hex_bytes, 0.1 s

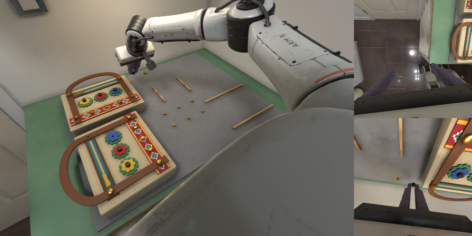R -191 407 641, -31 81 49, -84 0 -54, 13. L -430 240 -44, 0 100 0, 75 0 66, 128. Base. Head -41 48. Camera 487, 0 75 67, 100 0 0

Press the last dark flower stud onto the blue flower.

86788F725800800800FFF800800800800800800000800800800800800
